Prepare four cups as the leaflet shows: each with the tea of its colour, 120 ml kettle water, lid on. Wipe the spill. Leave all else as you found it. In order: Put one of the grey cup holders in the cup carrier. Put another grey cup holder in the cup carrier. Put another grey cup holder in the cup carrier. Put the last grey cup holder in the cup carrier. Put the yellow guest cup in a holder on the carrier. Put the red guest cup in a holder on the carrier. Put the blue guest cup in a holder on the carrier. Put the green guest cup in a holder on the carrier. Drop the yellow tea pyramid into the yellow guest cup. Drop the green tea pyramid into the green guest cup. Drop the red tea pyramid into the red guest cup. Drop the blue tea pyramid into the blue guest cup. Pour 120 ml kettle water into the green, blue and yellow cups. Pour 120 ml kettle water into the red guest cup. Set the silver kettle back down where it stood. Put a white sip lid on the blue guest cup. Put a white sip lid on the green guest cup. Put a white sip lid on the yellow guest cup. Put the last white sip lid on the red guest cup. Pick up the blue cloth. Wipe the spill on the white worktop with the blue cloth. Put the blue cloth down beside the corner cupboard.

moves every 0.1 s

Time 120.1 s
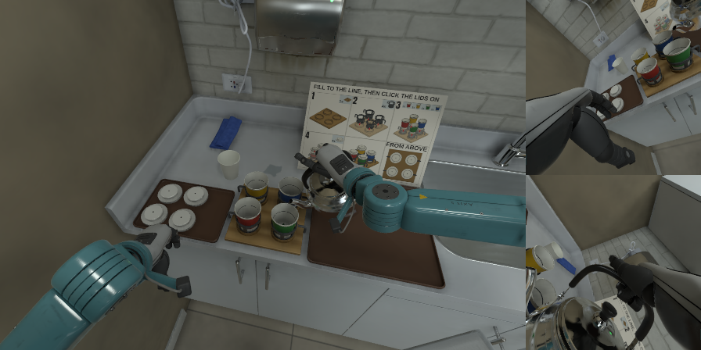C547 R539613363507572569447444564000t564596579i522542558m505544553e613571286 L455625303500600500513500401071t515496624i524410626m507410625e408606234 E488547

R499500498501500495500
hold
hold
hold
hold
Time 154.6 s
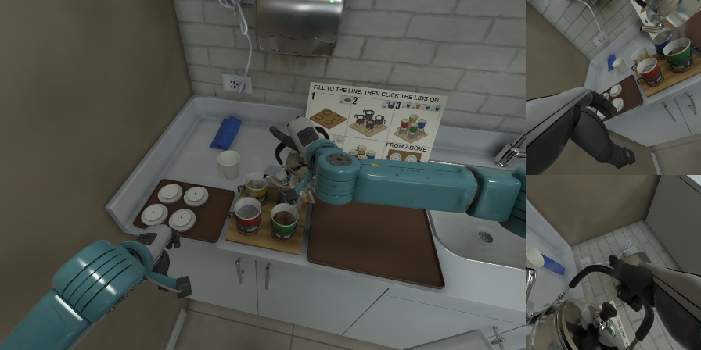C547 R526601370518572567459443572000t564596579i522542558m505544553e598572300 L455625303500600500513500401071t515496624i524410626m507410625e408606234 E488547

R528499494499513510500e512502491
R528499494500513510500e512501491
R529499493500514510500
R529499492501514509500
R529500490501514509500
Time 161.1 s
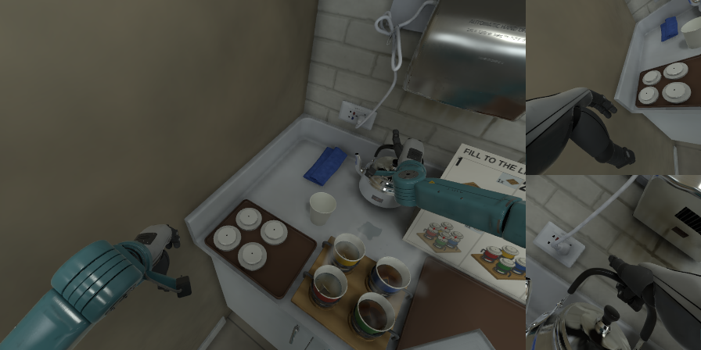C547 R605634392523576561546436562000t565595580i522542558m505544553e607578288 L455625303500600500513500401071t515496624i524410626m507410625e408606234 E488547

R501503499498501502500
R502507499497502503500
R502509499496502503500
R501508499497502502500
R500506499498501501500
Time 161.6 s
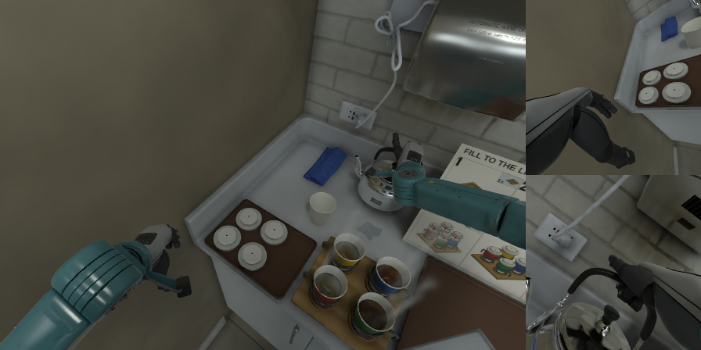C547 R605637391522579557550441563000t565595580i522542558m505544553e606579289 L455625303500600500513500401071t515496624i524410626m507410625e408606234 E488547

R500505499
R500502498503500499500
R499499497506500497500
R498498497507500495500
R498498498508500494500i501501497m500502497
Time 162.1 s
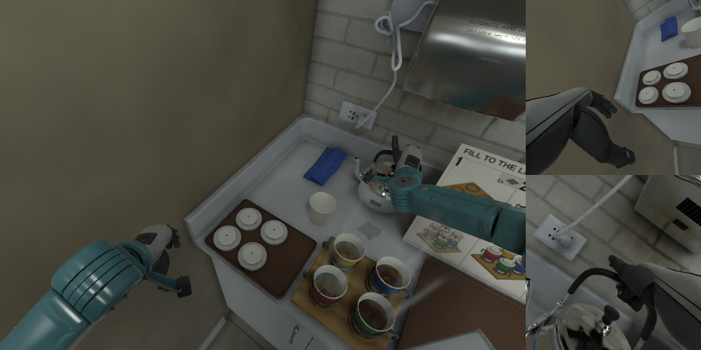C547 R605638391525574562547435559000t565595580i522542558m505544553e604581288 L455625303500600500513500401071t515496624i524410626m507410625e408606234 E488547

Ri500501509m500498510
R499500499i500512532m500505536
Ri500533544m499533556
Ri502536535m499541546
Ri502526516m499533522
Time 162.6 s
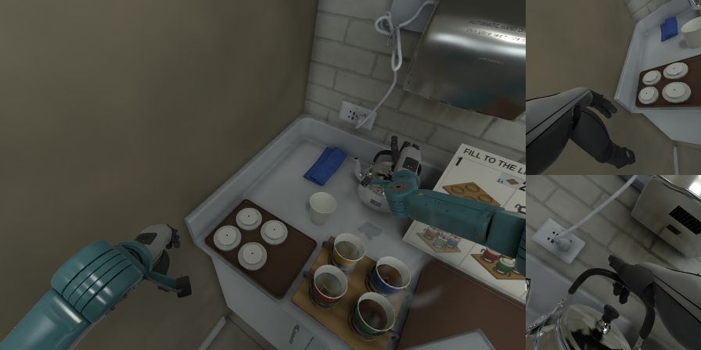C547 R605638391528571565545431556000t565595580i523566601m504566606e603583288 L455625303500600500513500401071t515496624i524410626m507410625e408606234 E488547

Ri500513504m500515505
Ri500506501m500507501
hold
hold
hold
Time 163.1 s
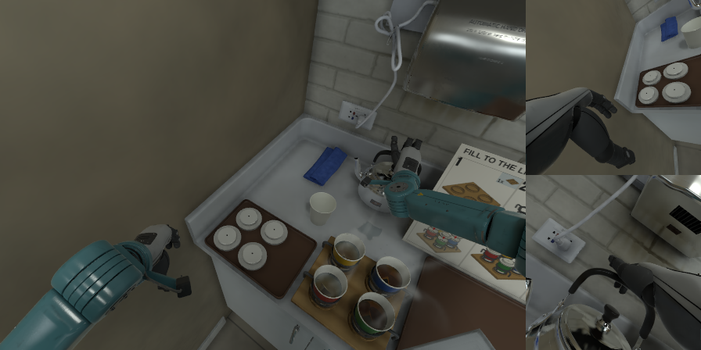C547 R605638390528571565545431556000t565595580i523580605m504584611e603583288 L455625303500600500513500401071t515496624i524410626m507410625e408606234 E488547

R500488500
R500476500
R498468498500499500500
R492468493498496500500e521478494
R477476481495490502500e525476489
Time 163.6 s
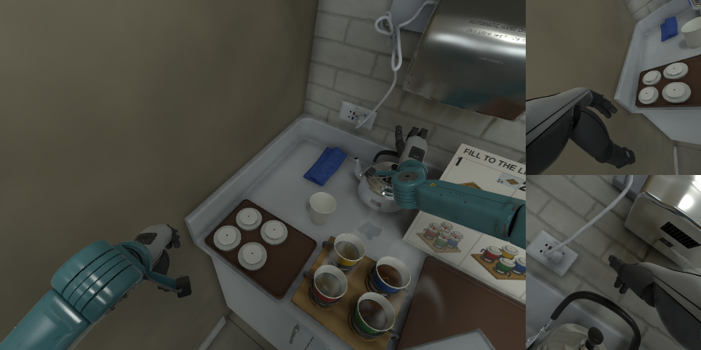C547 R603626389526571565544431558000t565595580i523580605m504584611e610576286 L455625303500600500513500401071t515496624i524410626m507410625e408606234 E488547

R463487470492484503500e526477484
R454494462490480502500e523480483
R451496461489479501500e519480485
R450497460488479501500
R449497461488478500500
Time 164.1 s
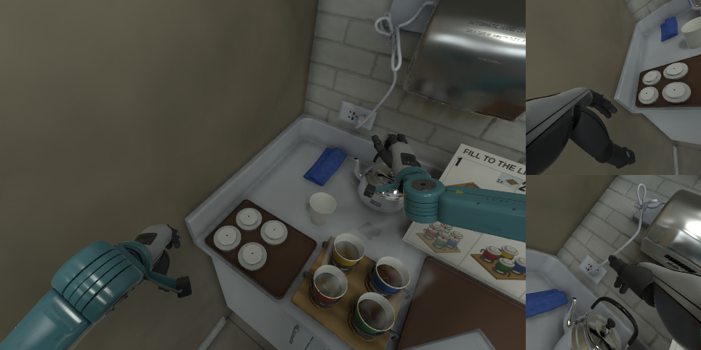C547 R580622371504582556523444580000t565595580i523580605m504584611e621566279 L455625303500600500513500401071t515496624i524410626m507410625e408606234 E488547

R449497460488478499500
R449497461488478498500
R449496461488478497500
R449497461489477495500
R450497463490478495500e495499510
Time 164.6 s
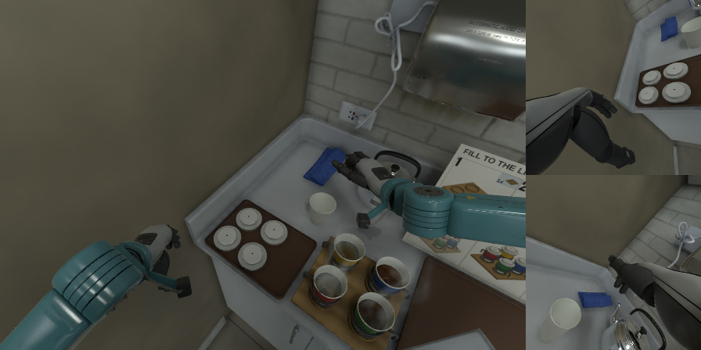C547 R553621349490593537485462591000t565595580i523580605m504584611e624562277 L455625303500600500513500401071t515496624i524410626m507410625e408606234 E488547

R454497466491480495500
R463497473493484496500
R475498481495489497500
R487499490497494498500
R496500497
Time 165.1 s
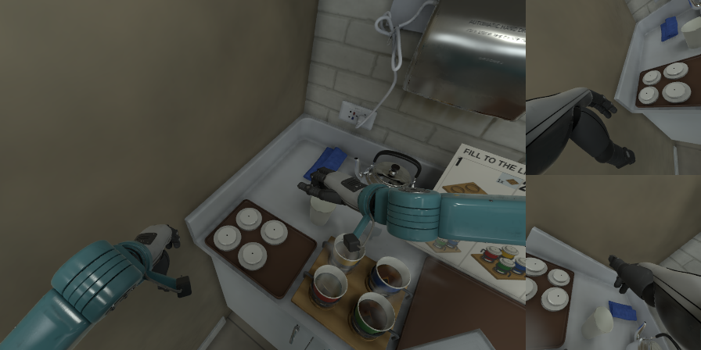C547 R537619336490597524461474588000t565595580i523580605m504584611e620563282 L455625303500600500513500401071t515496624i524410626m507410625e408606234 E488547

hold
hold
hold
E508500
E532500
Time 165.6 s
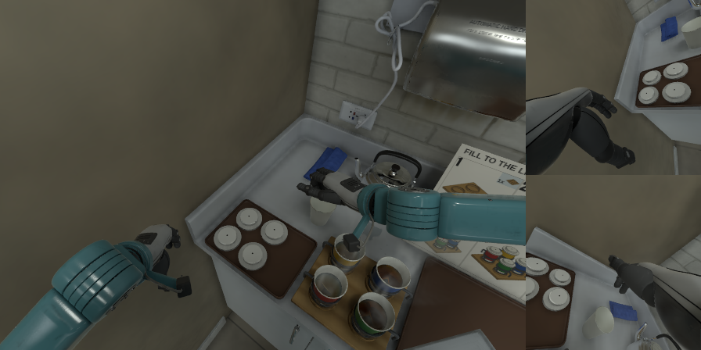C547 R537620335490597524461474588000t565595580i523580605m504584611e621563282 L455625304500600500512500401071t515496624i524410626m507410625e408606234 E488547

E565500
E595500
E611500
E608500
E585500
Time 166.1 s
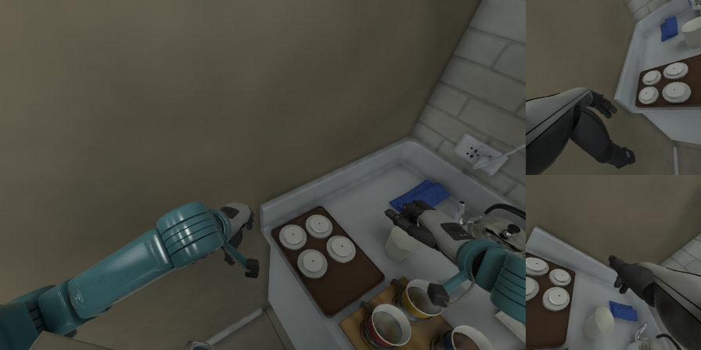C547 R581620308501597526505474597000t565595580i523580605m504584611e632563223 L493625316500600500466500406071t515496624i524410626m507410625e420606275 E515547

hold
hold
hold
hold
hold
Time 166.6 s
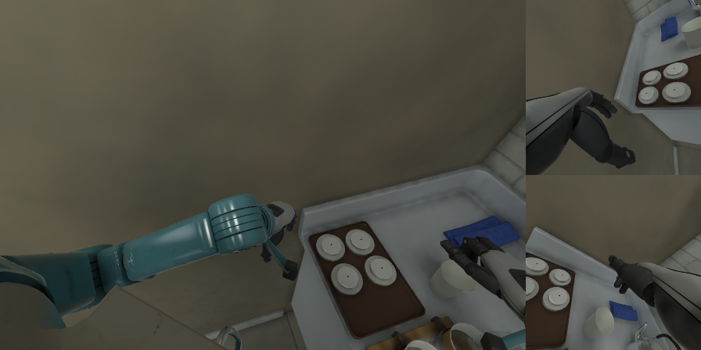C547 R594620293506597525521474594000t565595580i523580605m504584611e629563200 L509625316500600500451500413071t515496624i524410626m507410625e430606289 E525547

hold
hold
B499500499
B498499493
B496497482
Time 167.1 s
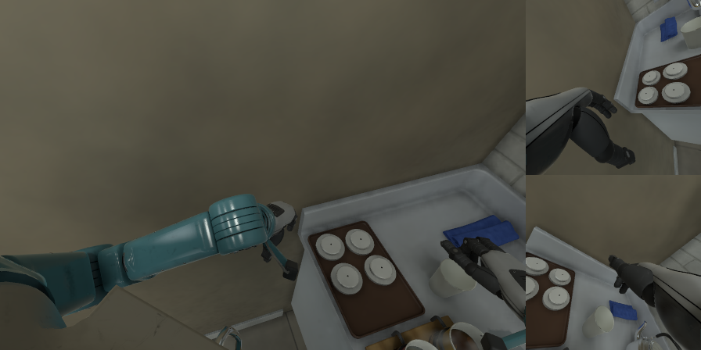C547 R594620293506597525521474594000t565595580i523580605m504584611e629563199 L509625316500600500451500413071t515496624i524410626m507410625e430606289 E525547

B494494471
B492492460
B490490451
B488489443
B486488436
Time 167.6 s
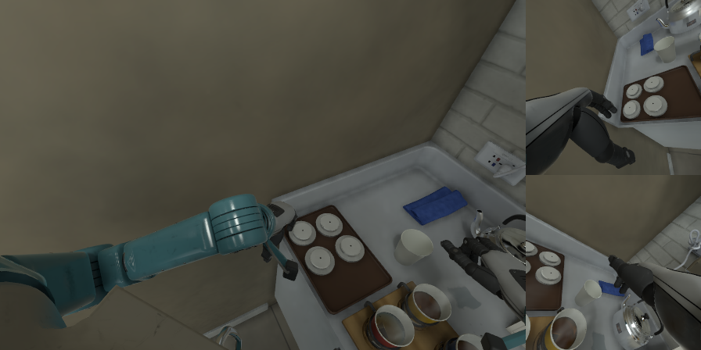C547 R594620293506597525521474594000t565595580i523580605m504584611e629563200 L509625316500600500451500413071t515496624i524410626m507410625e430606289 E525547

B485487429
B484487425
B483486423
B483486422
B483486422
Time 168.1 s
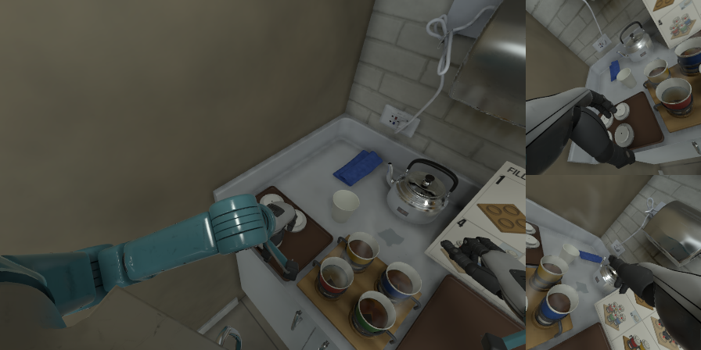C547 R594620293506597525521474594000t565595580i523580605m504584611e629563200 L509625316500600500451500413071t515496624i524410626m507410625e430606289 E525547

B483486424
B484486427
B486487433
B487489440
B489491448
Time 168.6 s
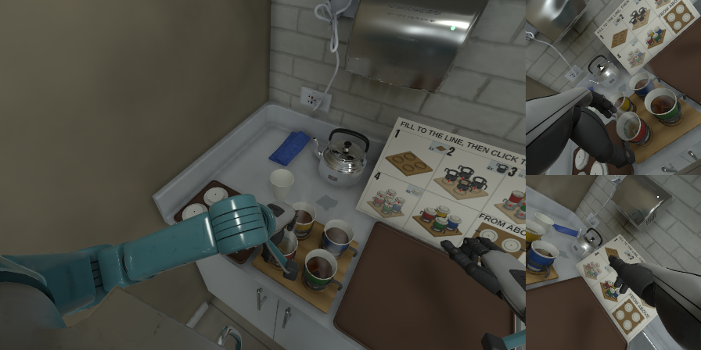C547 R593620293505597525521474594000t565595580i523580605m504584611e628563200 L509625316500600500451500413071t515496624i524410626m507410625e429606289 E525547

B491492457
B493494467
B495496477
B498498488
R499500501
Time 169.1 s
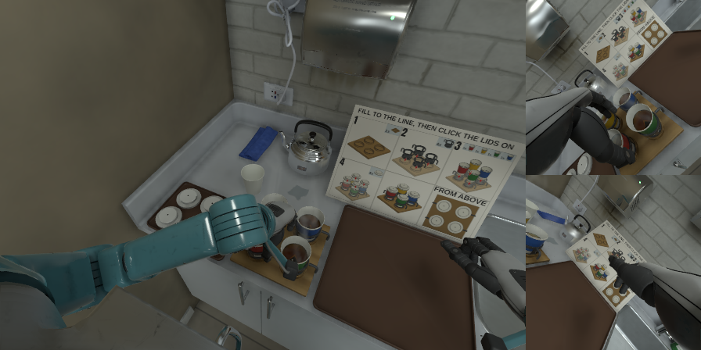C547 R594620293505597525521474594000t565595580i523580605m504584611e629563200 L509625316500600500451500413071t515496624i524410626m507410625e430606289 E525547

hold
hold
hold
L499501501
L491505510500498500500
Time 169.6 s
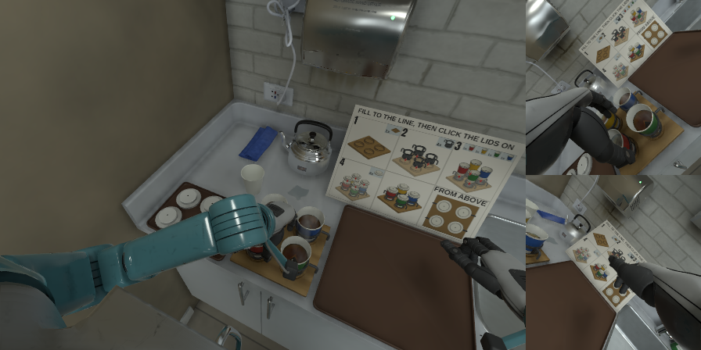C547 R594620293506597525521474594000t565595580i523580605m504584611e629563200 L509625316500600500451500413071t515496624i524410626m507410625e429606289 E525547

L482510520500495500500
L471515532500492500500
L464520540500491500500
L460522544500490500500
L459523545500489500500
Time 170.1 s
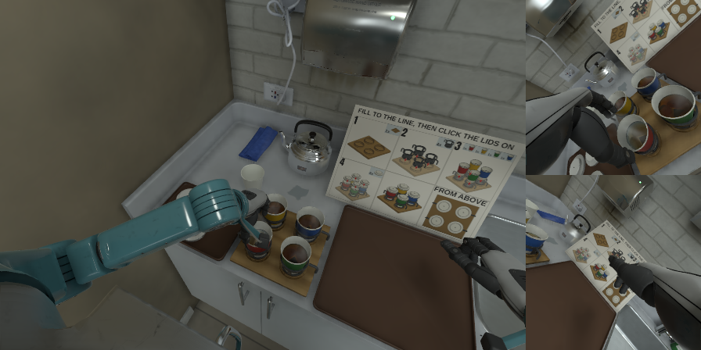C547 R594620293506597525521474594000t565595580i523580605m504584611e629563200 L494633333500600500463500407071t515496624i524410626m507410625e416601288 E525547

L459523545501489500500
L460522545501489500500e482488503
L460522545501490500500
L461522544500490500500
L463522540500490500500
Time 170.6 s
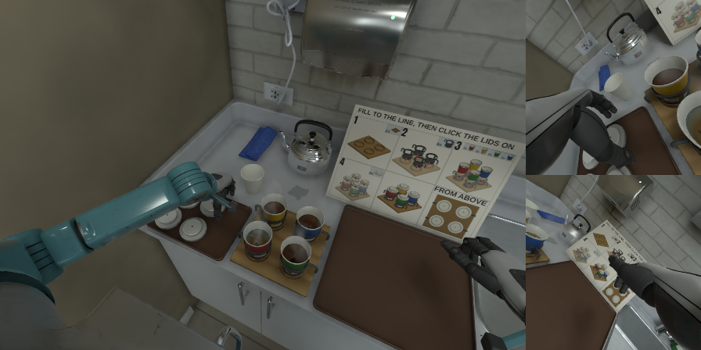C547 R594619293506597525521474594000t565595580i523580605m504584611e629563200 L472645357500600499481499402071t515496624i524410626m507410625e408596289 E525547

L468522536501491500500
L476522527501494500500
L484519518501496500500
L493511508
L498504502
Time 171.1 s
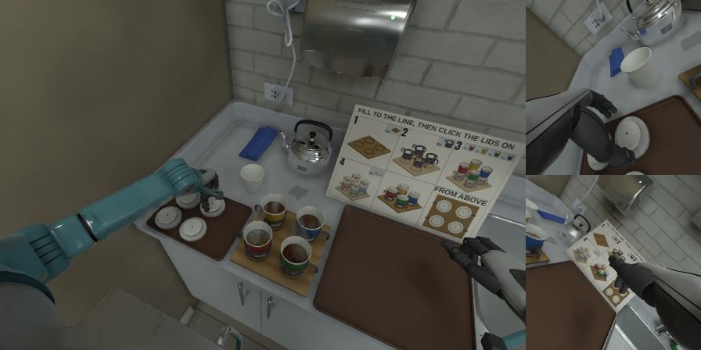C547 R594619293506597525521474594000t565595580i523580605m504584611e629563200 L461655369501600500491500400071t515496624i524410626m507410625e410596291 E525547

hold
hold
hold
L500506501
L500511501
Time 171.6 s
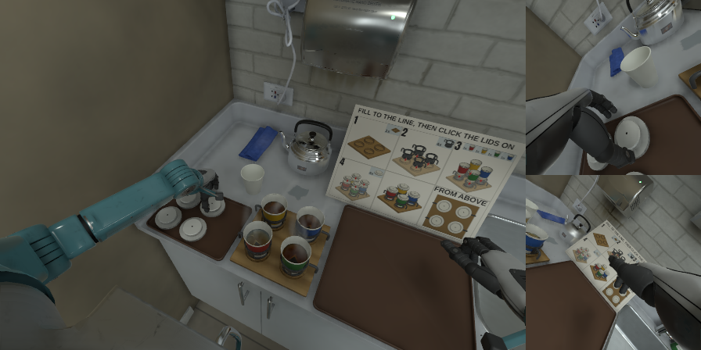C547 R594619293506597525521474594000t565595580i523580605m504584611e629563200 L461656369500600500491500400071t515496624i524410626m507410625e410596291 E525547

L500514501
L500515501t501497500i500501500m500503500
L500514500t501491500i500507500m500508500
L500512500t500488500i500511500m500512500
L500508499t500488500i500511500m500512500
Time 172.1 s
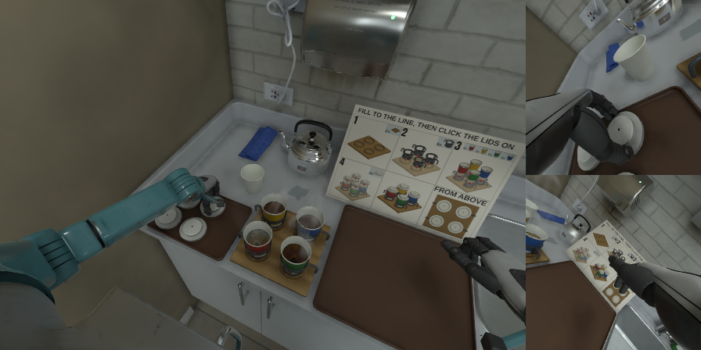C547 R594619293506597525521474594000t565595580i523580605m504584611e629563200 L461662370500600500491500400062t515491624i524414626m507415625e413598290 E525547

Lt500496500i500509500m500505500
Lt500502500i500501500m500499500
Lt500497500i500501500m500502500
Lt500492499i500502499m499504499
Lt501489499i499504499m499506499
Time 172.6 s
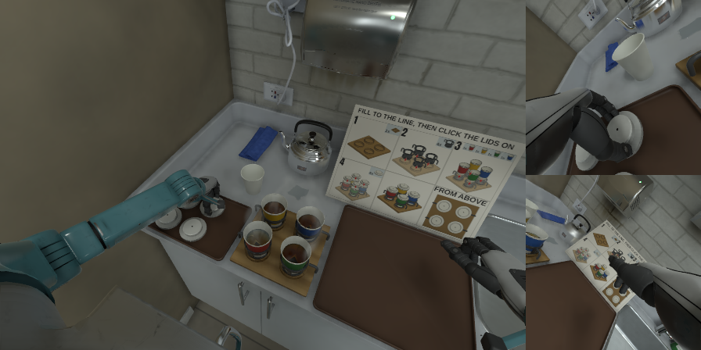C547 R594619293506597525521474594000t565595580i523580605m504584611e629563200 L461663370500600501491501400052t515487624i524421626m507420625e413599290 E525547

Li499505499
Lt501489499i499506500m500507499
hold
L500494500
L501483500
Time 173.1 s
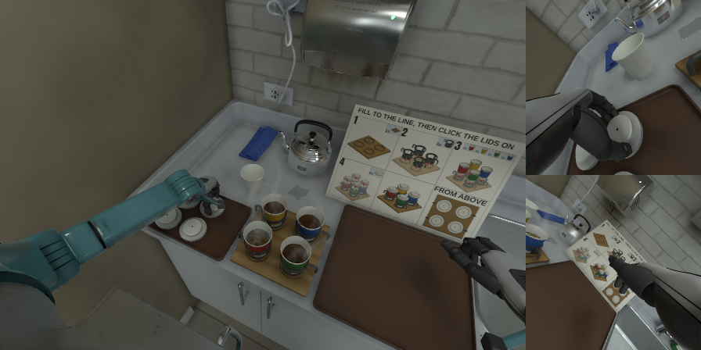C547 R594619293506597525521474594000t565595580i523580605m504584611e629563200 L461663369500600500491500400050t515487624i523422626m506421625e413598290 E525547

L504469499
L510459497
L518456494e498492510
L528459490e506496511
L537467487
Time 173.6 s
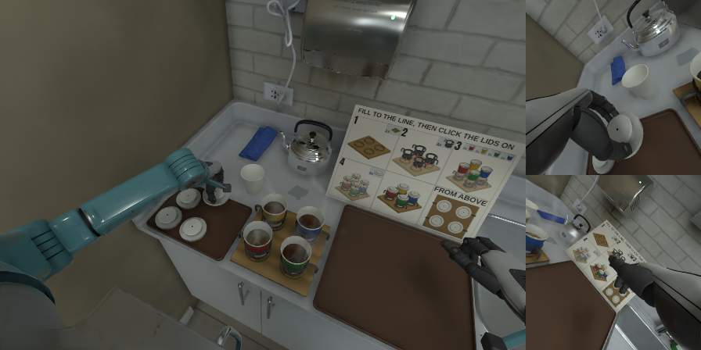C547 R594619293506597525521474594000t565595580i523580605m504584611e629563200 L468643367500600501491501400050t515487624i523422626m506421625e411595293 E525547

L546476484
L552484481
L555491480
L556494480
L556495480
